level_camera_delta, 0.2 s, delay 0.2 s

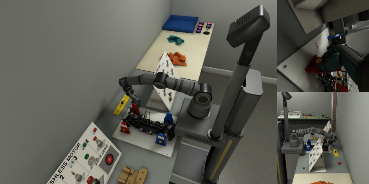R -83 1015 912, -16 91 -39, 92 -1 -39, 4, tips 10 30 103, 13 54 105, 6 38 53. Base. Camera 1066, -4 68 73, 100 6 0

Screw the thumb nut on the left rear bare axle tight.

R499502499497500495503t501498500i500502501m500500501 B500500500
